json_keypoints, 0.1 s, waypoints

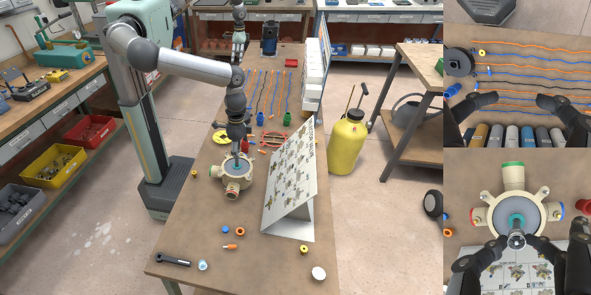R 575 -424 186, 1 0 -100, 0 100 0, 20, tips 0 -21 145, 23 84 143, 0 17 146, -23 84 143. L 454 305 285, 0 1 -100, 0 100 1, 47, tips 0 34 129, 23 -103 129, 0 -31 130, -23 -103 129. Base. Camera 721 -1158 857, -21 73 -65, 97 23 -5
{"right": {"points": [574.5, -424.3, 306.1, 575.1, -444.0, 186.0, 575.2, -403.6, 186.1], "thumb": [0.0, -20.7, 144.5], "index": [23.0, 84.0, 143.1], "middle": [0.0, 17.4, 146.3], "ring": [-23.0, 83.7, 143.3]}, "left": {"points": [454.2, 304.4, 405.3, 454.0, 338.8, 285.5, 454.3, 271.4, 285.1], "thumb": [0.0, 33.7, 128.9], "index": [23.0, -102.6, 129.1], "middle": [0.0, -31.5, 130.5], "ring": [-23.0, -102.6, 129.1]}, "base": [0.0, 0.0, 0.000]}

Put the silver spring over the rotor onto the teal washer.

{"right": {"points": [573.3, -423.2, 298.3, 574.7, -436.9, 178.3, 574.8, -410.5, 178.2], "thumb": [0.0, -8.9, 140.3], "index": [23.0, 87.6, 140.6], "middle": [0.0, -1.5, 138.8], "ring": [-23.0, 89.5, 139.3]}, "left": {"points": [454.0, 306.1, 405.0, 454.2, 339.6, 285.0, 454.5, 272.4, 285.1], "thumb": [0.0, 34.1, 128.8], "index": [23.0, -102.6, 128.3], "middle": [0.0, -31.8, 130.6], "ring": [-23.0, -102.6, 128.3]}, "base": [-0.4, -0.2, 0.000]}
